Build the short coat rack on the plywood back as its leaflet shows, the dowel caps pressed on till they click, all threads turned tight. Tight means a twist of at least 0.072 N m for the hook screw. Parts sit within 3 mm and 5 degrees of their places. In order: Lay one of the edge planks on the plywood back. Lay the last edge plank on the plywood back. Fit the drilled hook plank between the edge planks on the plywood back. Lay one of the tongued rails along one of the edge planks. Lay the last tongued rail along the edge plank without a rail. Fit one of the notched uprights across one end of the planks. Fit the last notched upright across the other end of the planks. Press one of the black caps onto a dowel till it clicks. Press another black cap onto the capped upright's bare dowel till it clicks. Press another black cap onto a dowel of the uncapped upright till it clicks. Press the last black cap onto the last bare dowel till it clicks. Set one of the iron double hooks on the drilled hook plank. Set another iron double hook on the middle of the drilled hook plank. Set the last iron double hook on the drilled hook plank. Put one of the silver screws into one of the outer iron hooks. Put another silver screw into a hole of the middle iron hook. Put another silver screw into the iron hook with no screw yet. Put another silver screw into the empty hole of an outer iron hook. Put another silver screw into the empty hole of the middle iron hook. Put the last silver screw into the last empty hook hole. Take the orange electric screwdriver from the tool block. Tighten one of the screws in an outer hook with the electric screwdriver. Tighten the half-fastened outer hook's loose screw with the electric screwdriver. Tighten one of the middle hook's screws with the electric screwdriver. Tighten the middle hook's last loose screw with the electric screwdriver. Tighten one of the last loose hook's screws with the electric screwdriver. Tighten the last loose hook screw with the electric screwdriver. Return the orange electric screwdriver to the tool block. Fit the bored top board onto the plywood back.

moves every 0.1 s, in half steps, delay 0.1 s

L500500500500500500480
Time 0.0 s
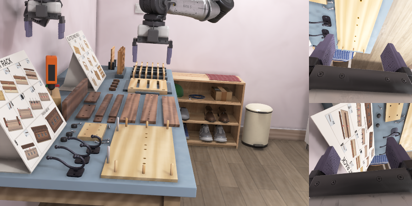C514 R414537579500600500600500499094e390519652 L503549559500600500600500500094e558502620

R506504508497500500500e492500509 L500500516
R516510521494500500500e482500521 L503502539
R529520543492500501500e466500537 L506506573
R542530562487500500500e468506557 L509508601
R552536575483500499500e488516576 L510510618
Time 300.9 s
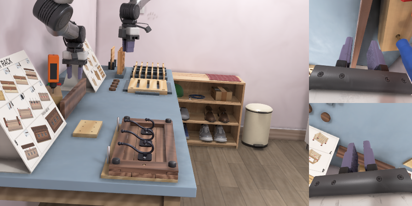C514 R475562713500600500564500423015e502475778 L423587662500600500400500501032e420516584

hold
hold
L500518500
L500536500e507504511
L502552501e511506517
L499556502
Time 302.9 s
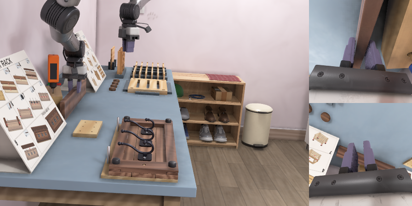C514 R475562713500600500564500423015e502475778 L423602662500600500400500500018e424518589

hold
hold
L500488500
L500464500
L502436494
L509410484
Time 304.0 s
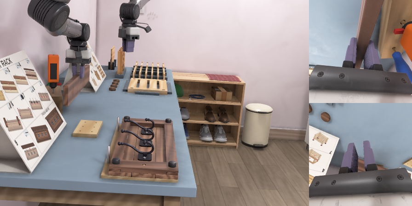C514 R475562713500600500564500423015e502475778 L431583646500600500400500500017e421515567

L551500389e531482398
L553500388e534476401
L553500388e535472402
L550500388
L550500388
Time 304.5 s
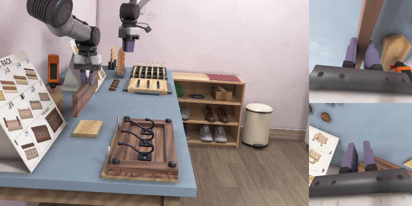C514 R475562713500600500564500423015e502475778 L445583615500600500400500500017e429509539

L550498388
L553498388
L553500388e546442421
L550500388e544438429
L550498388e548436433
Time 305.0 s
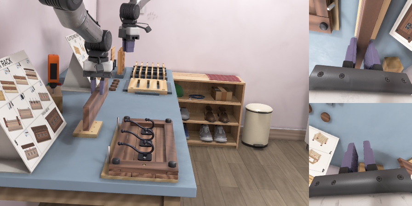C514 R475562713500600500564500423015e502475778 L459583584500600501400500501017e443496515

L551498386e550434440
L550498388e547434448
L549498392e543438458
L542502410
L529510441
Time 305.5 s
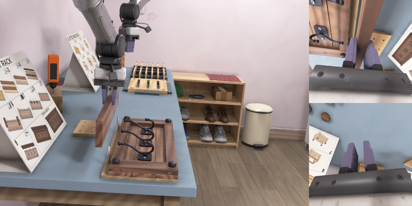C514 R475562713500600500564500423015e502475778 L473583553500600500400500501017e456478499

L513512469
L505504488
hold
L500498500
hold
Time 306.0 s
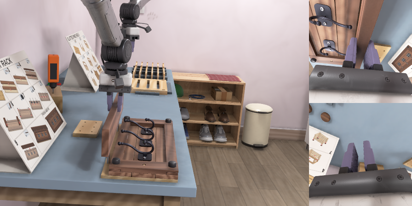C514 R475562713500600500564500423015e502475778 L477585544500600500400500500017e459475497

hold
L500504500
L500512500
L500520500
L500526500
L500530500
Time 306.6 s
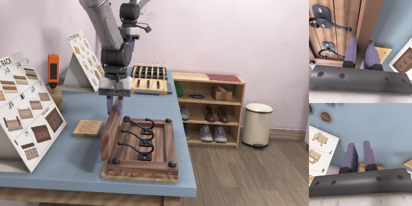C514 R475562713500600500564500423015e502475778 L477589544500600500400500500017e459477498

L500528500
L500528500
L500528500
L500524500
L500518500
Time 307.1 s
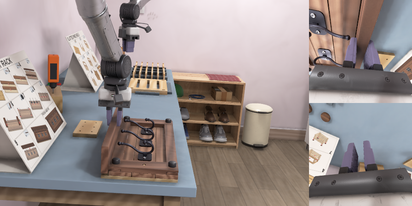C514 R475562713500600500564500423015e502475778 L477598544500600500400500500017e458484501

L500510500
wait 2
L500502500500500500540
L500502500500500500540
L498502499500500500540
L498502499500500500540
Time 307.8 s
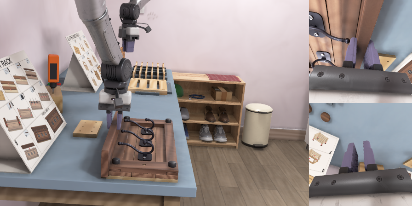C514 R475562713500600500564500423015e502475778 L477600544500600500400500500020e458486503

L499500502500500500540
L500498500500500500532
L500500500
L500500500
hold
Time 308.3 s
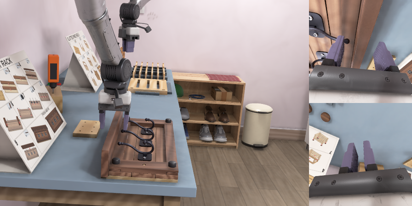C514 R475562713500600500564500423015e502475778 L477600544500600500400500500065e458486503

hold
L500490500
L500472500
L501448498e497462479
L501422498
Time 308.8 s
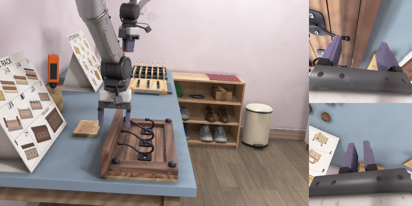C514 R475562713500600500564500423015e502475778 L477597544500600500400500500070e458484501

L491412511
L478412529
L458436556
L440470578
L431494591
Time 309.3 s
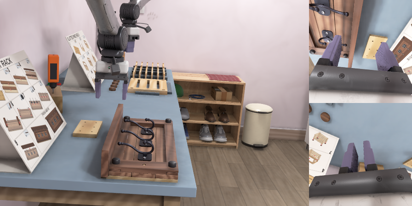C514 R475562713500600500564500423015e502475778 L472576550500600500400500500070e458471495

L429500594e438558542
L431500591e435556547
L432500587e438552549
L447500573
L461500553
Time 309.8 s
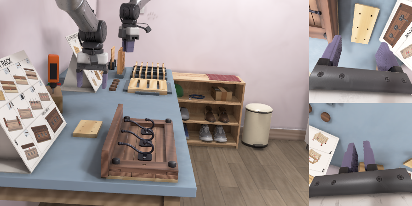C514 R475562713500600500564500423015e502475778 L453575575500600500400500500070e442486507

L477500530
L490500512
hold
hold
hold
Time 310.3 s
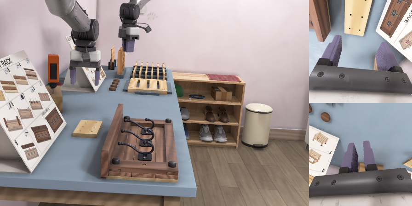C514 R475562713500600500564500423015e502475778 L447575583500600500400500500070e437490512

hold
hold
hold
hold
hold
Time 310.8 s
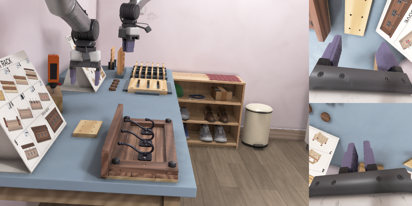C514 R475562713500600500564500423015e502475778 L447575583500600500400500500070e437490512

hold
hold
hold
hold
hold
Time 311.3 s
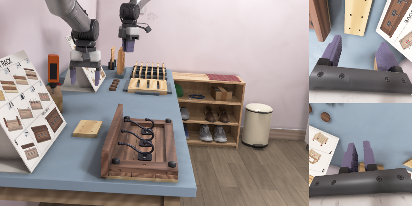C514 R475562713500600500564500423015e502475778 L447575583500600500400500500070e437490512

done
